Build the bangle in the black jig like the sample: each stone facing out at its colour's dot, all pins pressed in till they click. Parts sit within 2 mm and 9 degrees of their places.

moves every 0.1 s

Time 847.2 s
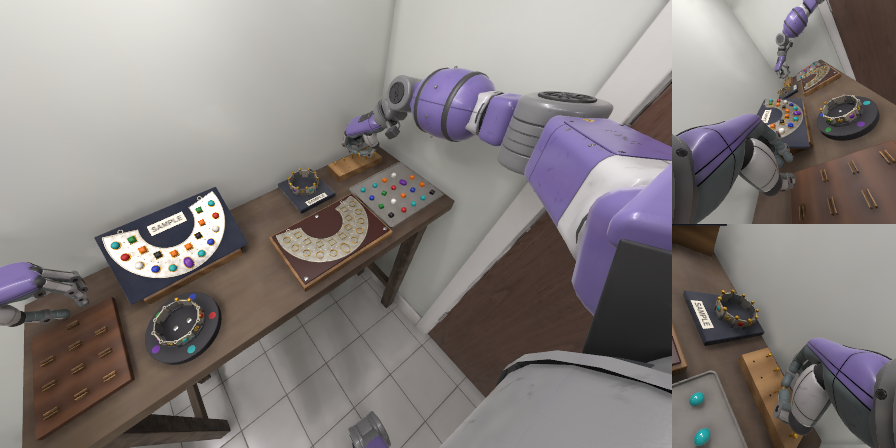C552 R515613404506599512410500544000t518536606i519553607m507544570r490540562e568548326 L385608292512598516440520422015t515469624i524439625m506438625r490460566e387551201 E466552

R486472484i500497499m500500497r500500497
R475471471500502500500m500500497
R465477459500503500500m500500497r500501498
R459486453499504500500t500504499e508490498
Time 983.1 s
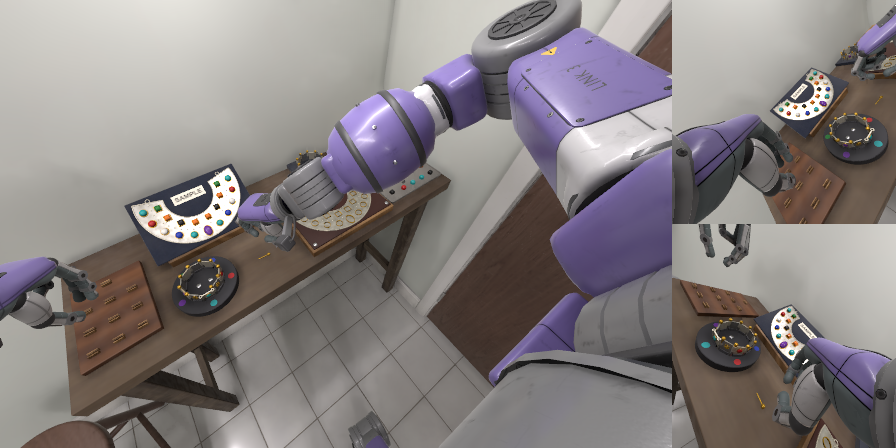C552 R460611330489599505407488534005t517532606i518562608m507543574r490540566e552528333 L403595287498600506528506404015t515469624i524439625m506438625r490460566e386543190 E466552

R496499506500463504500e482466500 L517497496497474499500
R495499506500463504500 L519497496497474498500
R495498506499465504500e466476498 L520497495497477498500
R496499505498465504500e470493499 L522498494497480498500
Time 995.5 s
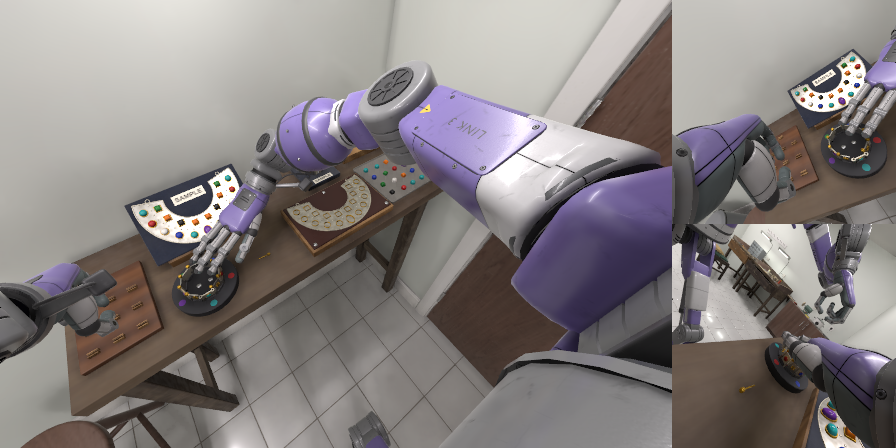C552 R447621330473595484455473415030t555604574i527644596m504653602r483644598e521543329 L417593284500600500569500428004t518467606i518439608m506457574r490460566e387550207 E466552

R499503502
R499505502
R499506502
R500506501
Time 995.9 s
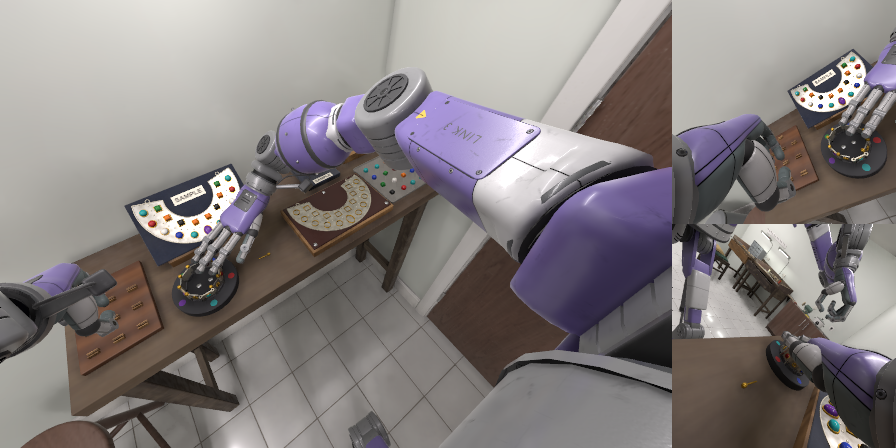C552 R447623331473595484456473415030t555604574i527644596m504653602r483644598e519545328 L417593284500600500569500428004t518467606i518439608m506457574r490460566e387550207 E466552

R500505501
R500504500
R500503500
R500503500
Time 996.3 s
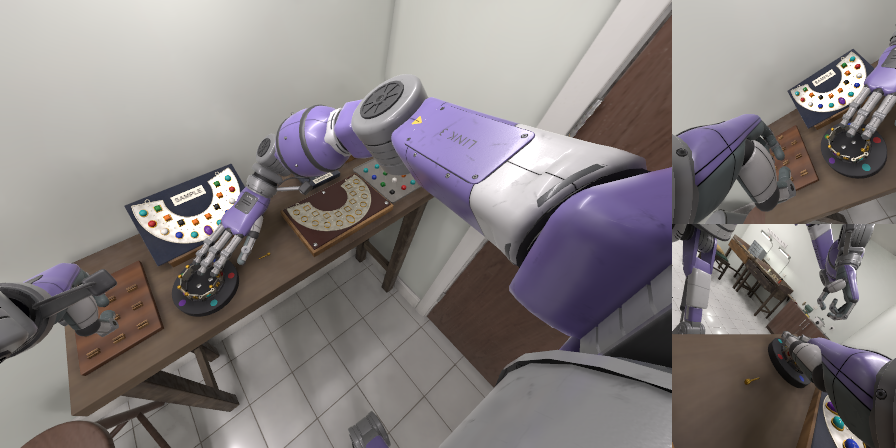C552 R447624331473595484455473415030t555604574i527644596m504653602r483644598e519547328 L417593284500600500569500428004t518467606i518439608m506457574r490460566e387550207 E466552

R500503500
R500503499
R500502500
R500502500
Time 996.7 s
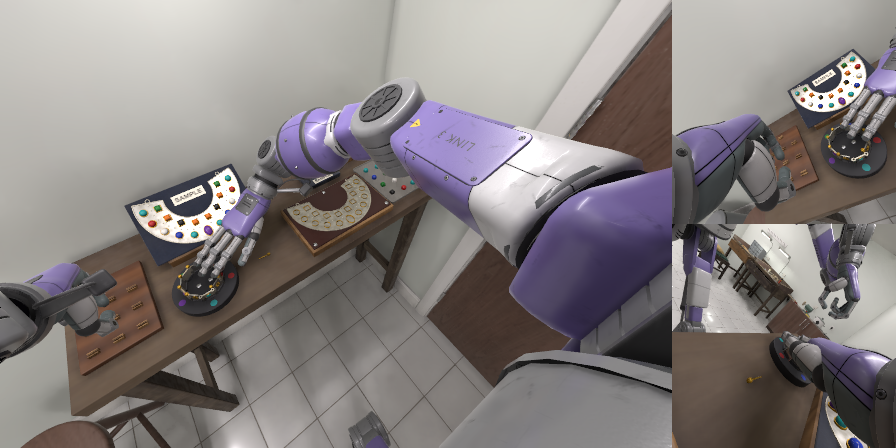C552 R447625331473595484455473415030t555604574i526644596m504653602r483644598e518547327 L417593284500600500569500428004t518467606i518439608m506457574r490460566e387550207 E466552

Ri500499501
hold
hold
R500502500i501498502
R500504500
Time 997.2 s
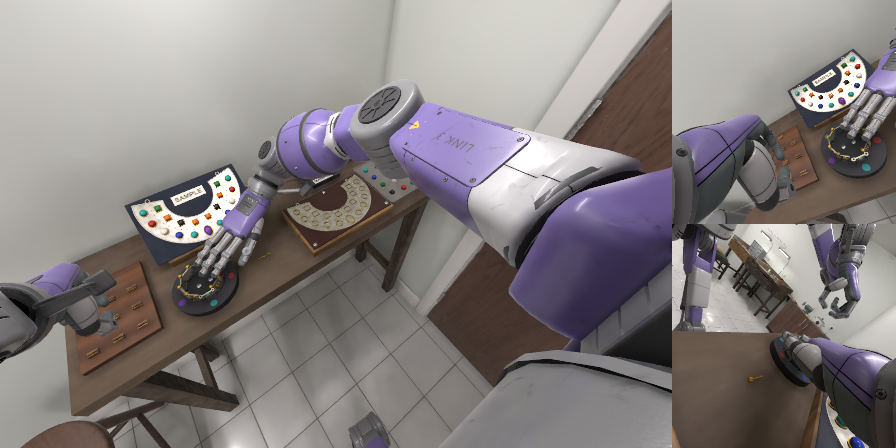C552 R447626331473595484455473415030t555604574i526645595m504653602r483644598e518548327 L417593284500600500569500428004t518467606i518439608m506457574r490460566e387550207 E466552

R500506500i501498503
R501505499
R501505499
R501505500i501495506
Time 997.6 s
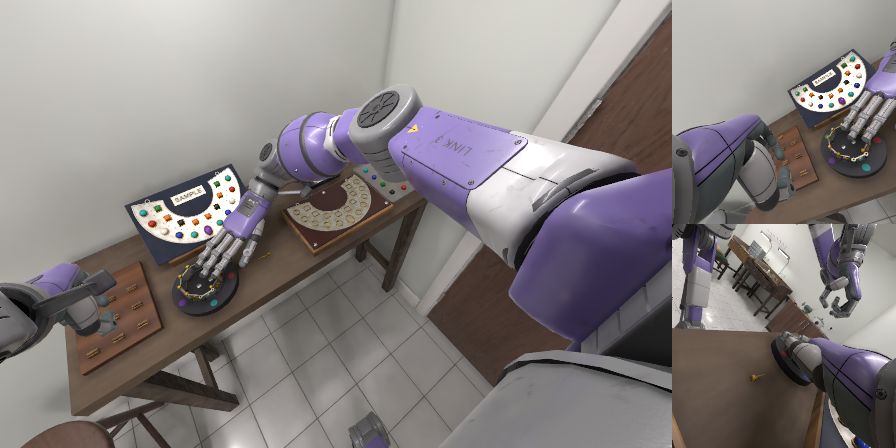C552 R447627331473595483455472415031t555604574i526647593m504653602r483644598e518549327 L417593284500600500569500428004t518467606i518439608m506457574r490460566e387550207 E466552

R501505499i501494507
R501505500 L500500500
R501506500i502493508
R500506500i502492509
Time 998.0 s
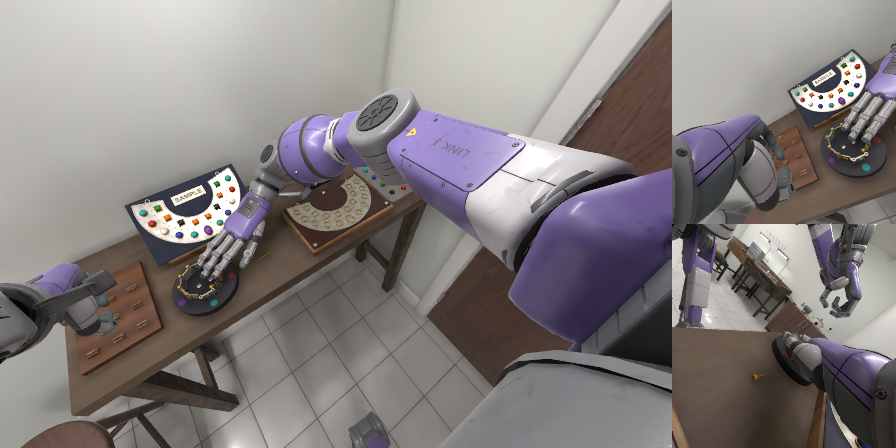C552 R447628331473594482456471415031t555604574i526647592m504653602r483644598e517550326 L417593284500600500569500428004t518467606i518439608m506457574r490460566e387550207 E466552

R500506501i502491510
R500506501i503491510
R501506501
R501506501
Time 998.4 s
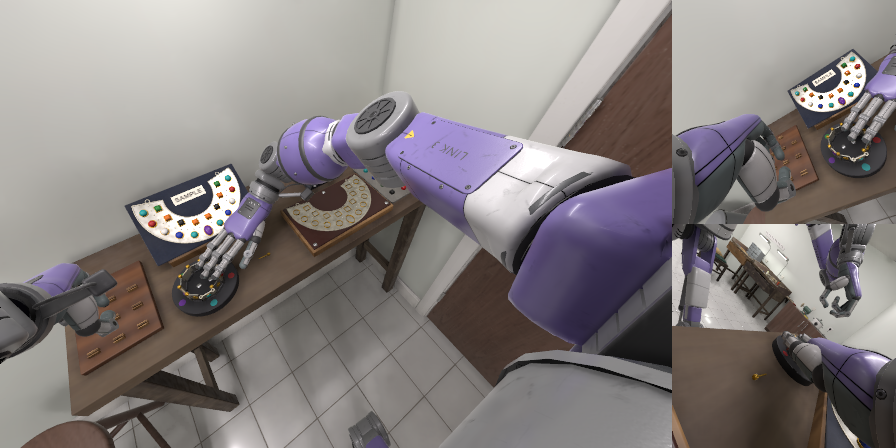C552 R447628331472594482456471415031t555604574i527647592m504653602r483644598e517551326 L417593284500600500569500428004t518467606i518439608m506457574r490460566e387550207 E466552

R501507501i502490511
hold
R501507501i502489512
hold
R501507501i502488513
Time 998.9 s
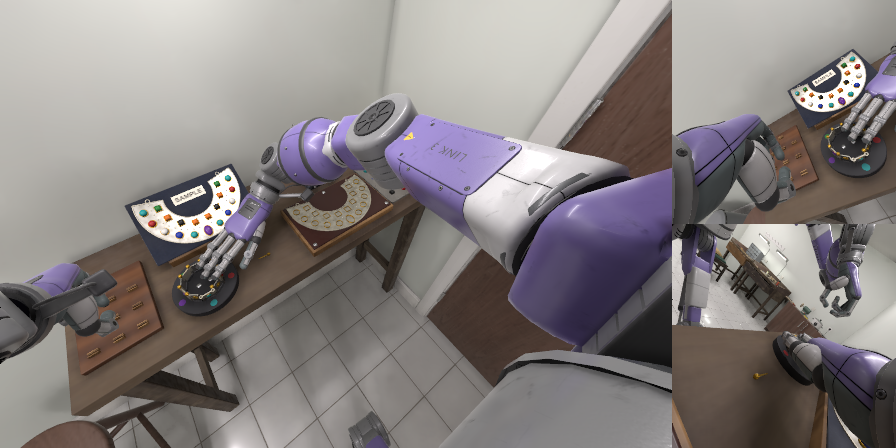C552 R447628331472594481456470416031t555604574i527648591m504653602r483644598e517551326 L417593284500600500569500428004t518467606i518439608m506457574r490460566e387550207 E466552

Ri502487514
Ri502487515
Ri502486515
Ri502485516
R501507502i502483517
Ri502483517
R501508503i502483518
